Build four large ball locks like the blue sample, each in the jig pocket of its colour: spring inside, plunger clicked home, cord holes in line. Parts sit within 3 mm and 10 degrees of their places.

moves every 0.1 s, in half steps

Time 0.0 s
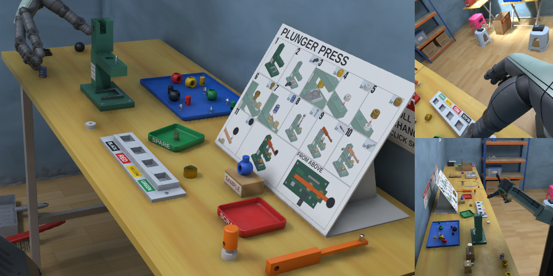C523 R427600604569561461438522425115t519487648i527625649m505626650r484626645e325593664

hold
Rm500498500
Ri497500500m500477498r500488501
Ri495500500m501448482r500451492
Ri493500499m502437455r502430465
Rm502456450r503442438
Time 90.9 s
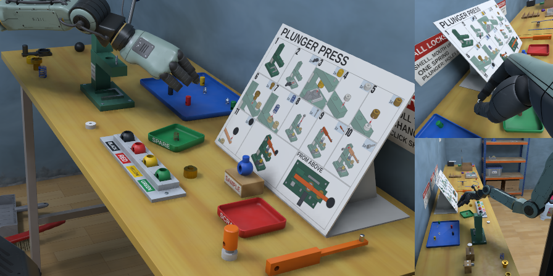C523 R495621614561566543558500418000t520542649i522567651m508553585r486549576e363589649

R465492436500536498500
R464498434500536500500t501504499i501496499
R466502432500536500500t501507498i501494498m500500499
R467506428500536498500t501508498i501492497m500500497r500500497
R469510426500536498500m500500496
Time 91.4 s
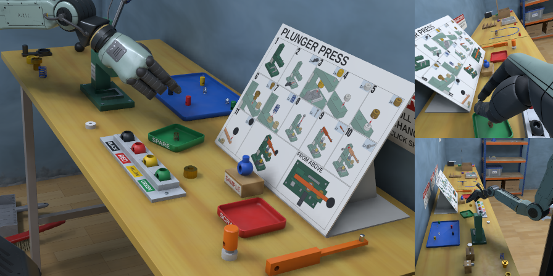C523 R486620594574564521527500404000t520543648i522567650m508553583r487549574e357591651

R471512423500536502500t501509498i501492498m500500496r500500497
R474516419499536504500m500500496r500501497
R475516413497536508500m500500496r500501497
R477516408498534512500t500506498i501492497m500501497r500501497
R480518406500534516500t500505499i501494498m500501499r500501499
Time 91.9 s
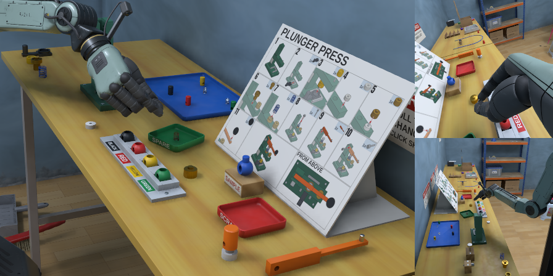C523 R479624570573569497495500400000t520543649i522567651m508553577r486551569e361589648

R484516401501532520500t501504499i501495498m500500502r500500501
R486514405501528522500t501504499i501496499m500499504r500499503
R490512417503522522500t501504499i500497499m500499504r500499504
R493508434503516520500m500500504
R494504458502510516500t500503499m500500503r500499503
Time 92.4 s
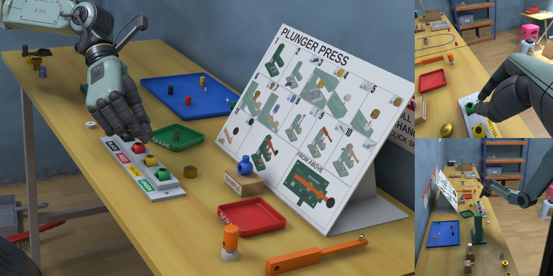C523 R475628548558580485475500403000t520542649i522568651m508553583r486550574e374582636

R497502476501506510500m500500503
Rr500499502
Rt501504499m500500502
Rt501506499i501495499m499500500
Rm500500498r500501499
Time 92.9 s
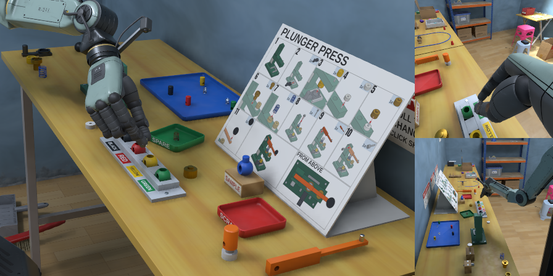C523 R475628546555582485473500404000t520543649i522568651m508553585r487549576e377581634

R502502500t501505499r500501498
R510508497t501504499
R523514493t501503499
R539524488i501496499
R541532488i500497499m500500501r500500501
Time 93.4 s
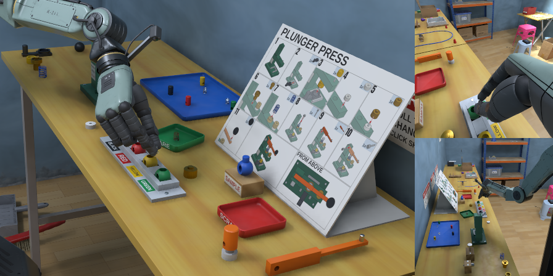C523 R481632544555582485473500404000t520542649i522567651m508552583r487550574e382577631

R531536491t500503499m500500502r500499502
R518532495
R506524499m500500502
R498516502r500500501
R496506503
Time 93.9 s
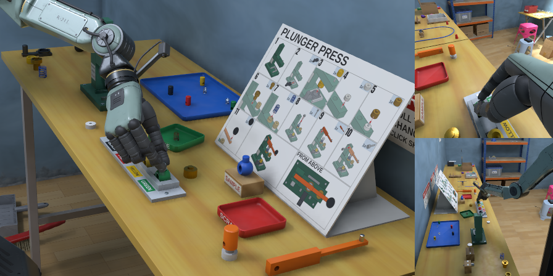C523 R484639543555582485473500404000t520542649i522568651m508552586r487549576e388573628

R496502501503500506500r500500501
R502500498507500519500m500500501
R510498497508500529500r500500501
R512498498509500533500
R510498499508500529500
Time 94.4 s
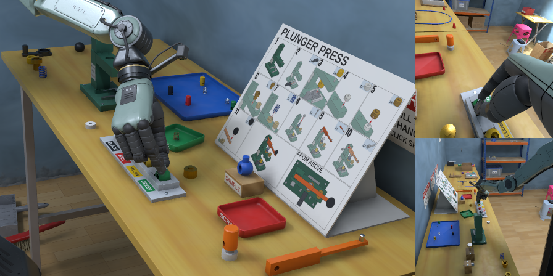C523 R485640543537592490473500404000t520542649i522568651m508552587r487549577e397564624

hold
hold
Rt500502499
hold
hold
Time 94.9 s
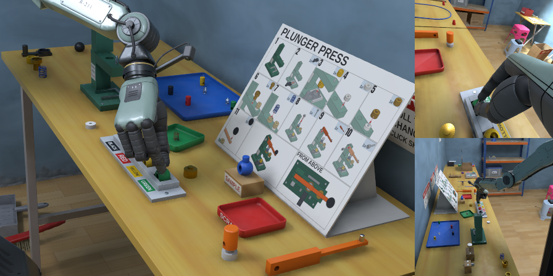C523 R485640543533594491473500404000t519542649i522567651m508552587r487549577e401559622

Rt500502500i500499500
Rt500501500i500501500
Rt500499500
Ri500501500
Rt500498500i500501500
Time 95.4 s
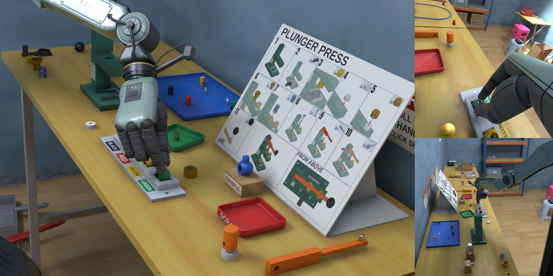C523 R485640543533594491473500404001t519541649i522569651m508552587r487549577e401559622

hold
Rt500495500i499505499
Rt500495500i499507499m500500501r500500501
Rt500497500m500500502r500500502
Rt501500500
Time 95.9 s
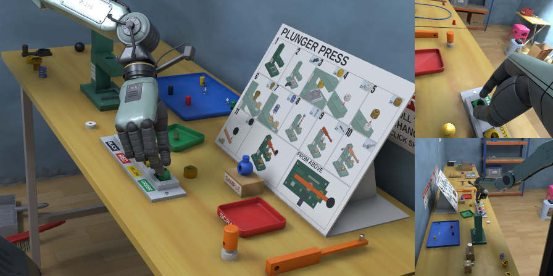C523 R485640543533594491473500404009t519536649i521575650m508552589r487549579e401559622

R500494500t500501500i500501500
R500484500t500501500
R500476502497500496500
R497470507496500486500
R495468511495498480500
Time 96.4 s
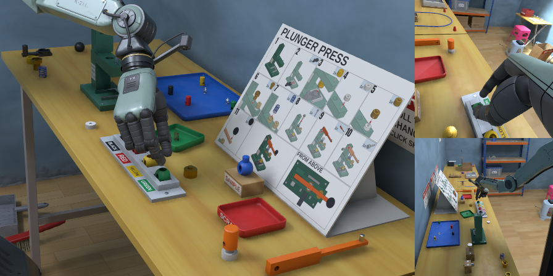C523 R485634544539591489473500404008t519537649i521576650m508552589r486549579e397565624

R494462515492498475500
R497456521492498471500
R496452531491496469500
R498444541491496467500
R498442557493494467500
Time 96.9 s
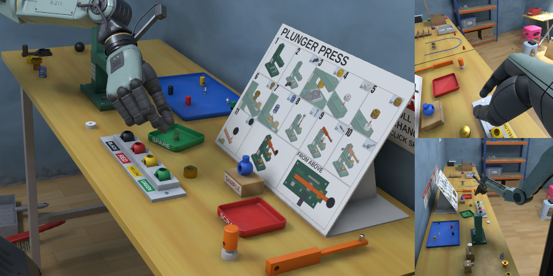C523 R485620552563576485476500403008t519537649i521576650m508552589r486549579e381579635

R500440573493492469500
R502446585494492473500
R503454592495494480500
R504464596498492486500
R506472600499492492500
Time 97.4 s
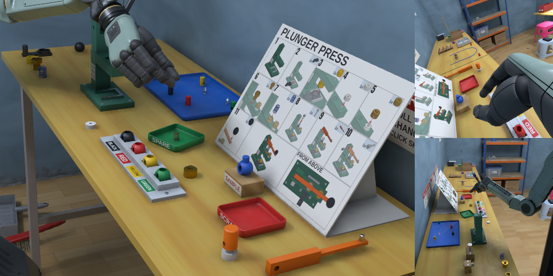C523 R486606576577562487483500401008t519537649i521576650m508552589r486549579e367587648

R507480602499492496500
R507486604500492498500
R507494604502492500500
R507502604502492502500
R509510604501490506500
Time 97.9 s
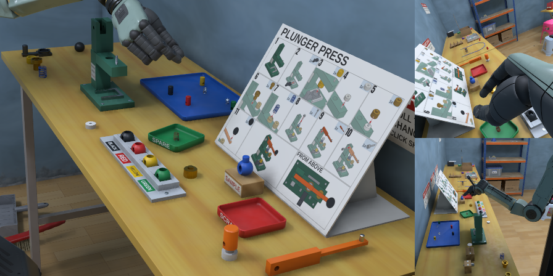C523 R488604604578562492490500401008t519537649i521576650m508552589r486549579e361590656

R511520604501490510500
R513528601502490516500
R516532599501490522500
R522532596502490526500
R526536593502490530500
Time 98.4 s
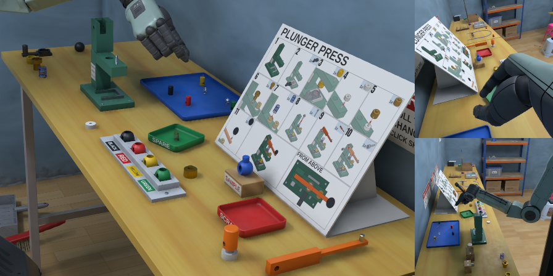C523 R491612632566575498498500400008t519537649i521576650m508552589r486549579e365589662

R533542588501490532500
R542550581500490528500
R548556570501490522500
R551562557500492516500
R549562545501494510500
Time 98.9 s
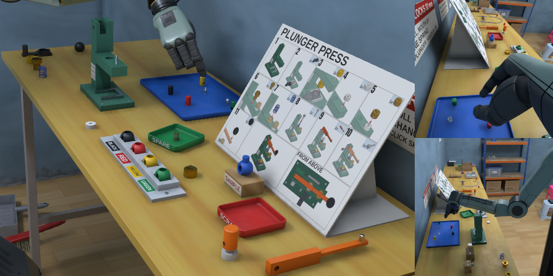C523 R503628651548588502506499400008t519537649i521576650m508552589r486549579e383582668

R543556534501496506500
R536544523
R524530513502498500500
R511516506
hold
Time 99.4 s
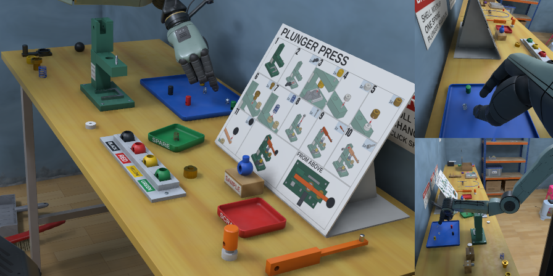C523 R510637656546588504507500400008t519537649i521576650m508552589r486549579e393576671

hold
R500500500
hold
hold
R506504499
R512510500
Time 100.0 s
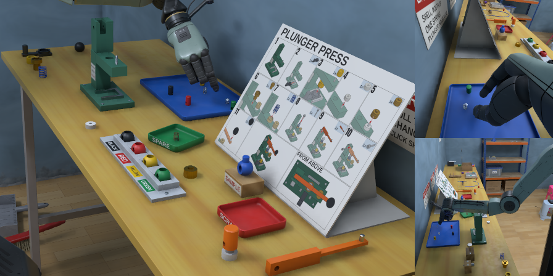C523 R510637656547588504508500400008t519537649i521576650m508552589r486549579e393575671

R524518501
R533526503
R533530503
R527530502
R516524500
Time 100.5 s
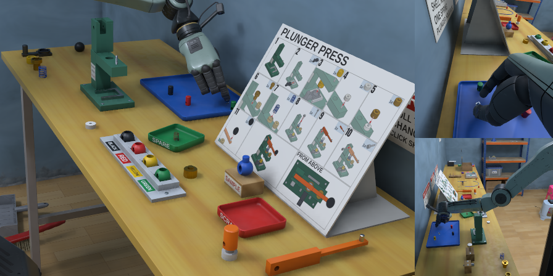C523 R518645657547588504508500400008t519537649i521576650m508552589r486549579e405566673

R506516499
R500508500
hold
R498502500
hold
Rt500502500i500499500
Rt499505500i500496500
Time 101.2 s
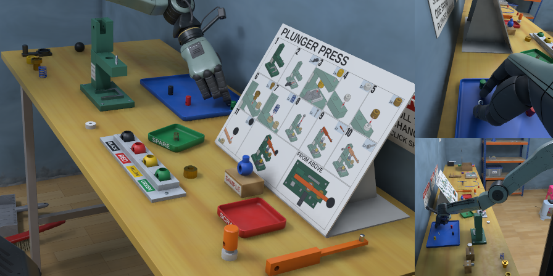C523 R519647657547588504508500400008t520537649i521576650m508552589r486549579e408563673

Ri500496500
Rt499505500i500495500
Rt500505500i501495500
Rt499502499i500499499
Rt500506498i501495498m500500499r500500499
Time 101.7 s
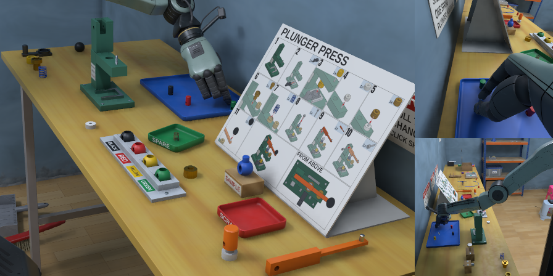C523 R518647657547588504508501400000t520543649i522570650m508552589r486549579e408563673

Rt500509497i501493498m500500496r500500496
Rt500507498i501494499
Rt499503499i500497499m500500496r500500496
R500498500i500497499m500500496r500500497
R500490500r500501497
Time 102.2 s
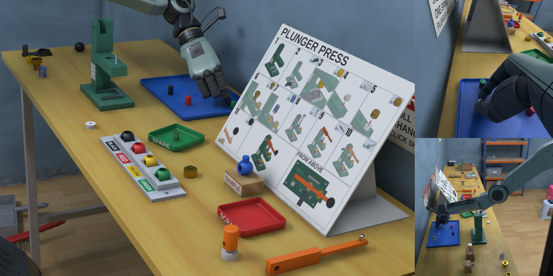C523 R518647657547588504508500400000t520544648i522569650m508553584r487549574e408563673

R502480500t500503499
R500462498500500498500
R495444495499500496500
R488436490499502494500
R486432484501502492500t501504499
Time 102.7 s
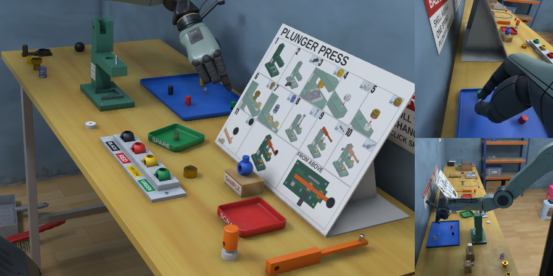C523 R517635656549587503507500400000t519544648i522569650m508553582r486550572e400570672

R485430478501502490500t502505499i501495499m500500499
R477432469500502486500t502506499m500500498r500501499
R470436460501502480500i501494498m500500497r500501498
R460444447501502476500t501507498i501493498m500500497r500501497
R448458433500504472500m500501497r500501497
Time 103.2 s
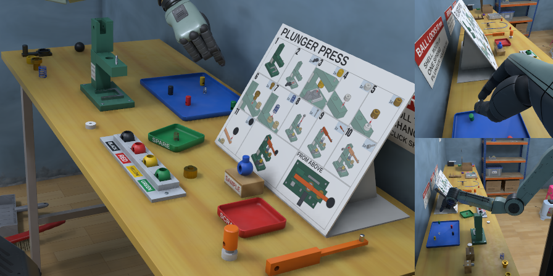C523 R511617646562579503505500400000t520544649i522568650m508553579r486551570e385581667

R440472422500506472500m500501497
R435486416501510476500
R435496416500512484500
R436506418499514492500
R434514421500514498500t501506499i501494498r500500499
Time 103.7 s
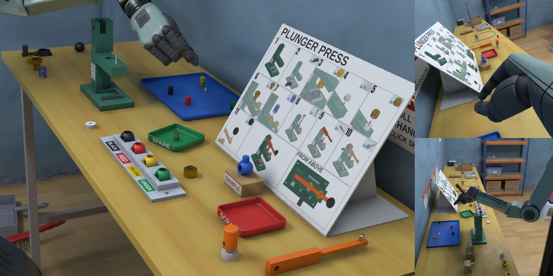C523 R496613626574567498498500400000t520544648i522569650m508554576r486551568e364589660

R434520421500512502500t500505499i500495498
R434522421501510504500t500504499i500496499m500500501r500500501
R434524423499510504500t500503499i500497499m500499503r500499503
R436526422499508504500t501503499m500499504r500499503
R438526420499506504500t501504499i501496499r500499503
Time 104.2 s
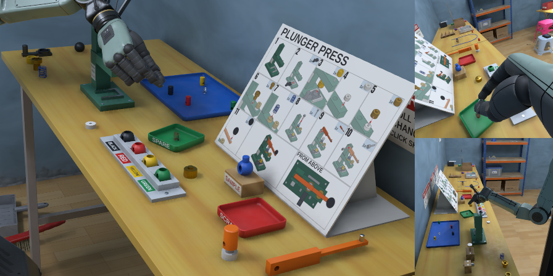C523 R476619601572569491488500401000t520544649i522569650m509553579r486551570e352592658

R438526420501506504500t501505499i501495499
R438528420501506504500t501506498i501494498r500499500
R444524421499506504500t501506498i501493498m500500499r500500498
R453520428499506506500t501507498m500501498r500501497
R467516442m500501497
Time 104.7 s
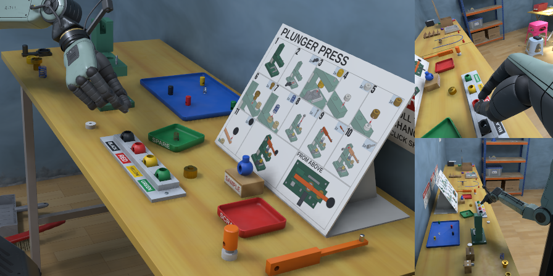C523 R460626580568572488483500401000t520544649i522568650m509553579r486550570e347593657

R480510460501504504500m500501497r500501498
R489506477t501506498i501494498
Rt501505499i501495498
Rt501503499i500497499m500499502r500500501
Rm500499503r500499503
